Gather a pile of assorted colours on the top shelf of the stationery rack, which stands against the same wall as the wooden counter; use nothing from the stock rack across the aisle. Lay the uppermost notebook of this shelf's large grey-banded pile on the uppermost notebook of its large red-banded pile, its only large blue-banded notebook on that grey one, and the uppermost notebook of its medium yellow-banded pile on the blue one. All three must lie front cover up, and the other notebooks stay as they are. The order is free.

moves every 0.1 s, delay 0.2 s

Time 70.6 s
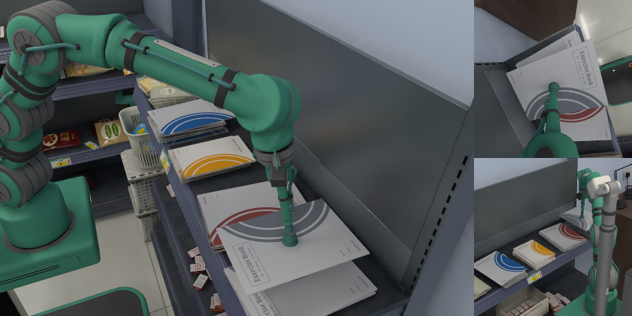C536 R523644386519598496403519485000e417550415

R482502549503503502500
R484505547
R486513540502501501500
R489520532
R493523520
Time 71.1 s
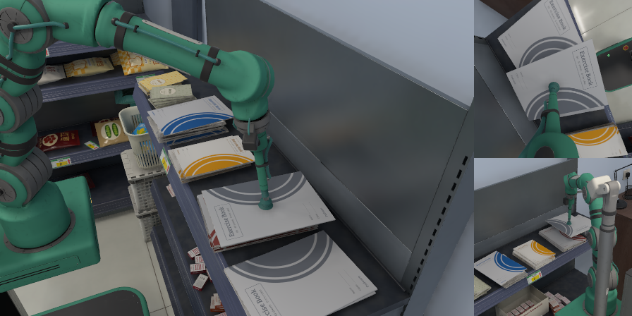C536 R513646412516599498402516490000e408546424

R497522510
R500518504
R500513501
R501506500
hold
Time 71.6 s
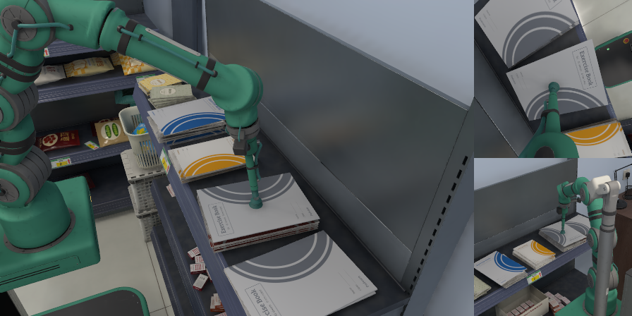C536 R510658420515599499402515490000e410547425

hold
R501499499500500500530
R501497500
R500489501499499498500
R499480504499498496500
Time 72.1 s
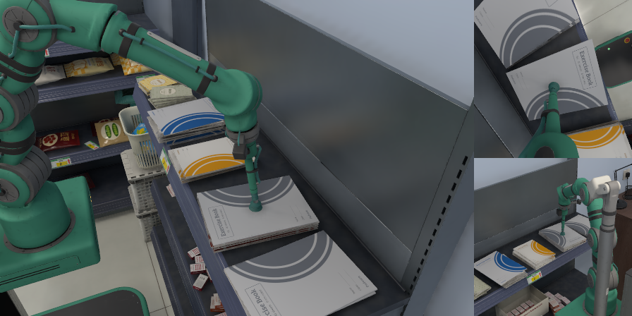C536 R510658420515599499402515490000e410547425

R494470512500498493500
R489464521501498490500
R484466531501497487500
R480473538502496487500
R478479542503496487500
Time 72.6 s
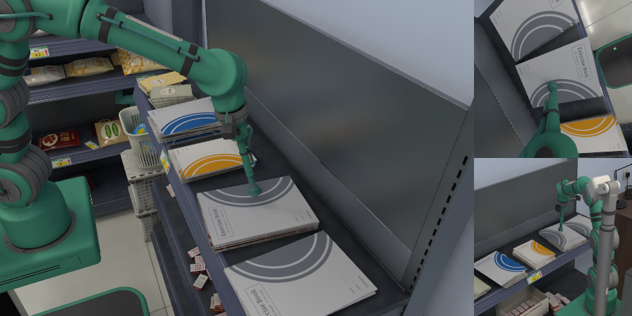C536 R507644427528596499405528487040e391541428

R478483544504496488500
R478488546505496491500
R478490546506496495500
R478493546506495498500
R478495546505495500500
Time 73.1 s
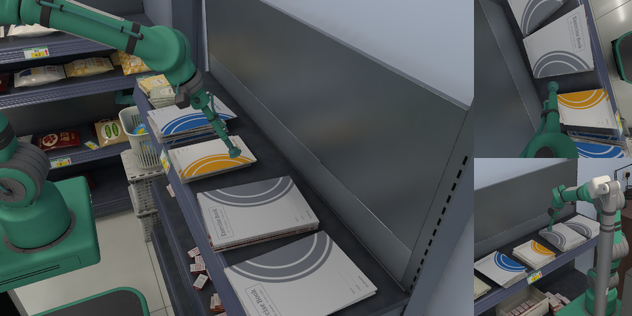C536 R495635451548587508414548483040e367539426

R477496546505495502500
R477497547506495503500
R477498547506495503500
R478499547505495503500
R478500546505495503500
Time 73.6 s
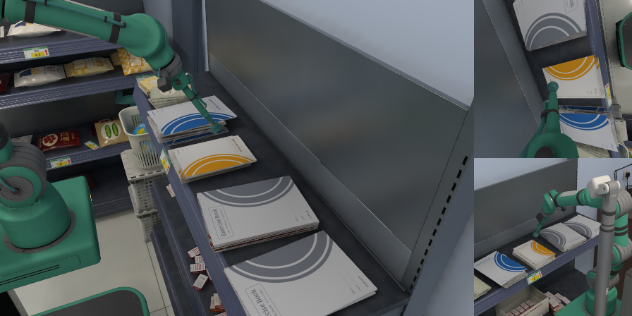C536 R482633476546587519415550480040e363539423

R477502546505495503500
R477502546505495503500
R477503547505495503500e509497504
R478504546505495502500e510497505
R479505544505495502500e509499506
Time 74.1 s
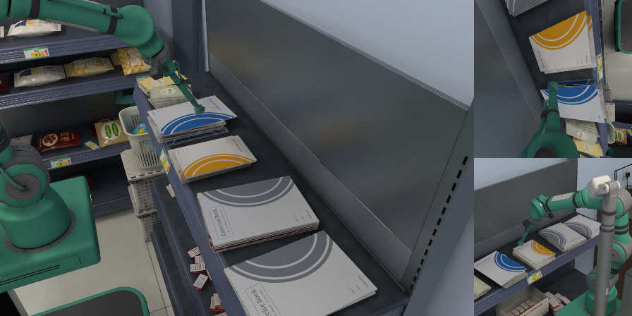C536 R469633502540587529415547477040e366539424

R481505539505495502500e508501507
R484504533505496501500e507501506
R488504525504497501500e505500505
R491503517503498501500e504500503
R496501509e502500501
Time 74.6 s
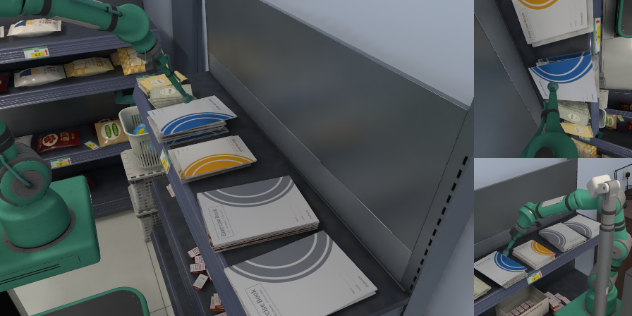C536 R458636523536585538416547474040e371539427

Re500500499
hold
hold
hold
R500499499
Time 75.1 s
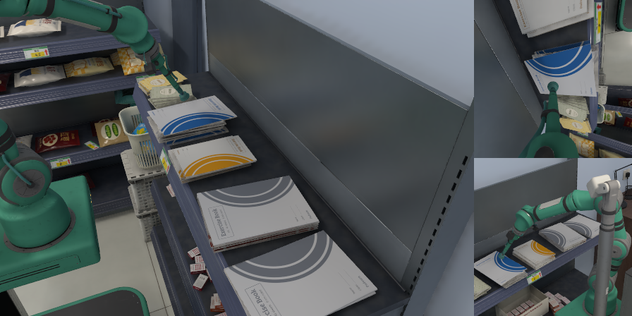C536 R457637526535585540416547474040e371539428

R499499499
hold
hold
hold
R504505503496500503460
R507511506491500506500
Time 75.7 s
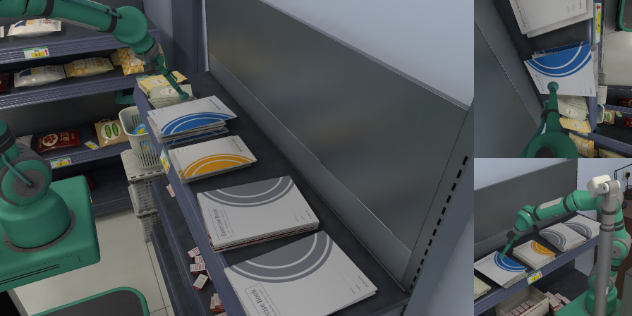C536 R456637526535585540416547474040e371539428

R508518508488501507500
R507520508487501508500
R506522506487501509500
R505521504488501508500
R502518502490500506500
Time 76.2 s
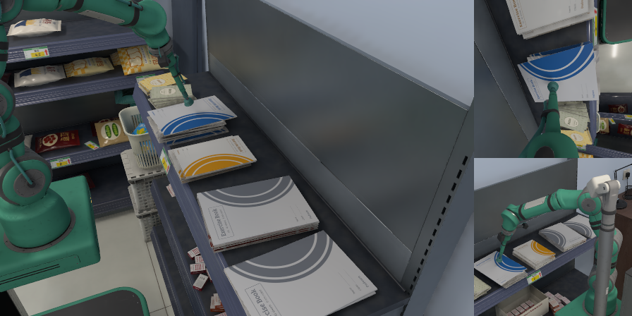C536 R460647530523595520410528467000e385541445

R501515500493500504500
R500514499496500502500
R500512499499500501500
R500507499
R499503499
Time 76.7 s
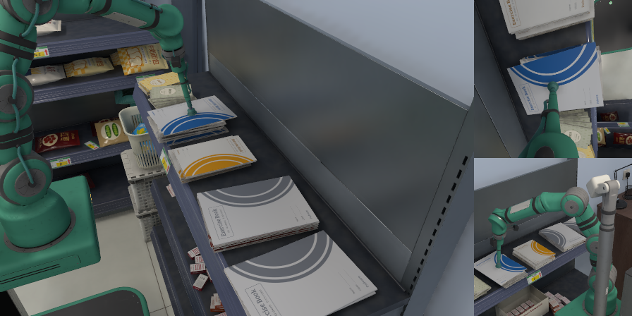C536 R461655531516598508408518464000e393545455

R499497499
R500491500
R501482500
R502475498
R503474496
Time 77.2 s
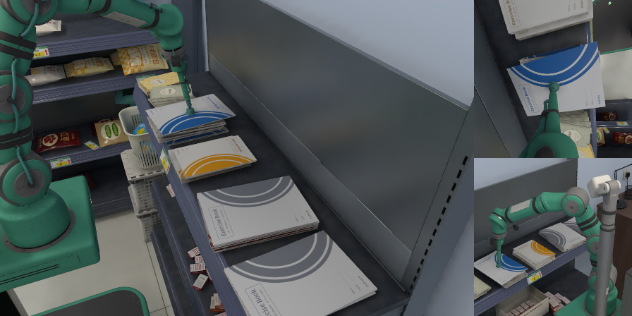C536 R460652531516598509408518464000e392544454

R504478495
R503488497
hold
R501500500
hold
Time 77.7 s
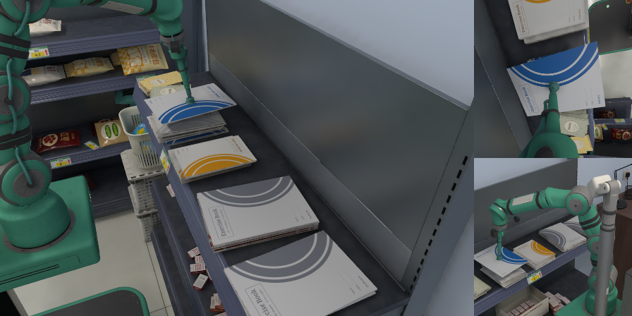C536 R461643529516598509408518464000e390543451

hold
hold
hold
R501500501
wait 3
R506500488
R512500474
R517499462500501499500
